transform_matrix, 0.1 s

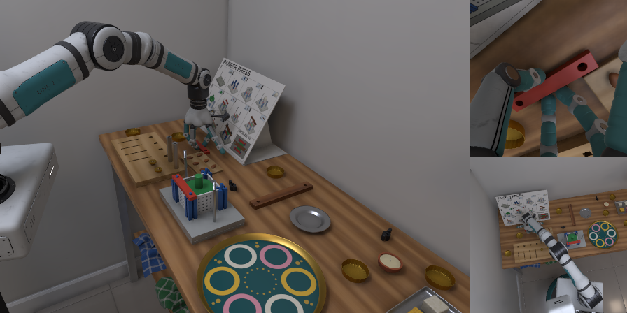R 575 491 836, 0 0 -100, -96 -29 0, 20, tips 0 -20 147, 112 -36 130, 9 14 147, -10 14 147, -113 -37 129. Base. Camera 393 -623 1416, 24 84 -49, 96 -26 3
matrix: 0.287 -0.958 -0.003 0.575 -0.958 -0.287 0.001 0.491 -0.002 0.002 -1.000 0.836; gripper: 0.020; thumb: 0.000 -0.020 0.147; index: 0.112 -0.036 0.130; middle: 0.009 0.014 0.147; ring: -0.010 0.014 0.147; little: -0.113 -0.037 0.129
base: 0.000 0.000 0.000

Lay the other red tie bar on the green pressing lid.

matrix: 0.287 -0.958 -0.003 0.575 -0.958 -0.287 0.001 0.491 -0.001 0.002 -1.000 0.835; gripper: 0.002; thumb: 0.000 -0.005 0.140; index: 0.108 -0.035 0.134; middle: 0.004 0.006 0.141; ring: -0.002 0.004 0.141; little: -0.107 -0.035 0.134
